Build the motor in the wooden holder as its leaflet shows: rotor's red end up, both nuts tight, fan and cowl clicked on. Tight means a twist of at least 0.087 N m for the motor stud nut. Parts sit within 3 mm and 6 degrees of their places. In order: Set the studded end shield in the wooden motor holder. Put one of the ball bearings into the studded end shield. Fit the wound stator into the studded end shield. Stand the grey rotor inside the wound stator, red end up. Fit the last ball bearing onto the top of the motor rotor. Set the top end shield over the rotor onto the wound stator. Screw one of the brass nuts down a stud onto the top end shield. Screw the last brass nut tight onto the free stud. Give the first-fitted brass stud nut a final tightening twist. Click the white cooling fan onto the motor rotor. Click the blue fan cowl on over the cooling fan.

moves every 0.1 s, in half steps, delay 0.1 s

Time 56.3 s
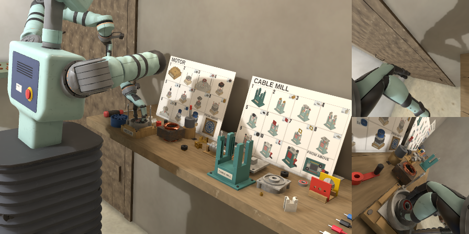C519 R468640649502600497569497428026t513521604i518559606m503560605e484569609 L422589725500600500513500401081t513510603i518411604m503410605e351532698

hold
Rt500504499i499497499m500498499
Rt499500500i500499500m500499500
Rt500499500i500501500m500501500
Rt500498500i500502500m500502500
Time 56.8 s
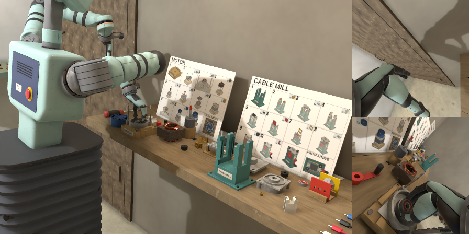C519 R468640649502600497569497428027t512520604i518560606m503560605e484569609 L422589725500600500513500401081t513510603i518411604m503410605e351533698

Rt500498500i500503500m500503500
Rt500497500i500503500m500504500
Rt500494500i500504500m500506500
Rt500494500
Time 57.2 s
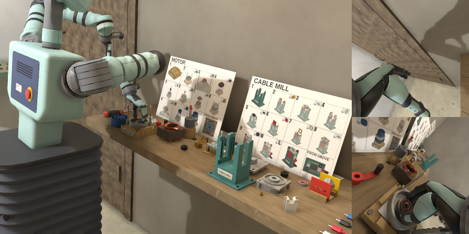C519 R468640649502600497569497428032t512518604i518563606m503563605e484569609 L422589725500600500513500401081t513510603i518411604m503410605e351533698

Rt501494500m500501500
Rt500498500
R501494497t500501500
R501488497m500499500
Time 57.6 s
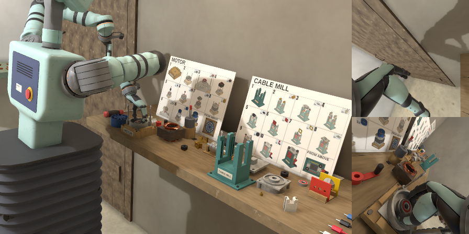C519 R468640649502600497569497428040t513512604i518565606m503565605e484569609 L422589725500600500513500401081t513510603i518411604m503410605e351532698

R498478496
R498466496
R499466498
R499474498
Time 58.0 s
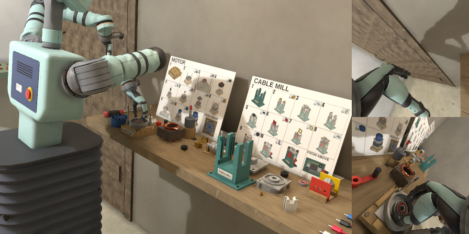C519 R468635649502600497569497428039t513514604i518565606m503565605e484566609 L422589725500600500513500401081t513510603i518411604m503410605e351532698

R501484497
hold
hold
hold
R502496484501500502500
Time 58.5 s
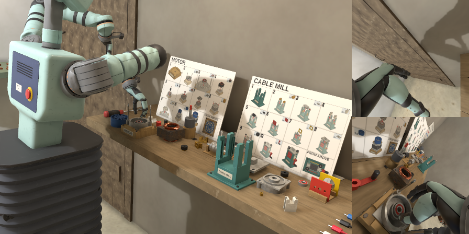C519 R468633649502600497569497428038t513514604i518565606m503565605e484563608 L422589725500600500513500401081t513510603i518411604m503410605e351532698

R506494467503500503500
R513492444507500506500
R522490423508500509500e572506435
R535490409513500514500e587514409
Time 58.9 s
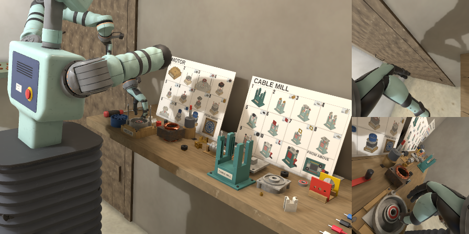C519 R470632643499600500569500428038t513514604i518565606m503565605e491563603 L422589725500600500513500401081t513510603i518411604m503410605e351532698

R550490407515502515500
R572490424518502516500
R591490448519502518500
R599496478517502519500
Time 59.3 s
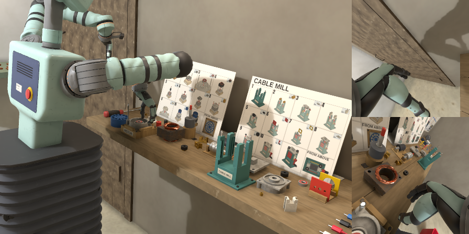C519 R480630625488599513568517429038t513514604i518565606m503565605e509564579 L422589725500600500513500401081t513510603i518411604m503410605e351532698

R600500506516502517500
R593504524514502513500
R579508527512500508500
R552512521509500505500
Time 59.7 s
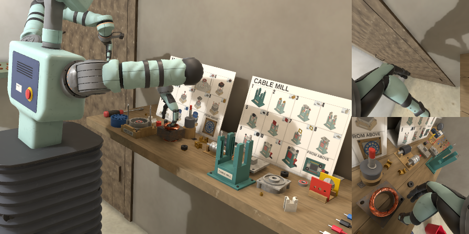C519 R502630625476594525563535431038t513514604i518565606m503565605e515566561 L422589725500600500513500401081t513510603i518411604m503410605e350532698

R529514512
R510508504
R500500500502500499500
hold
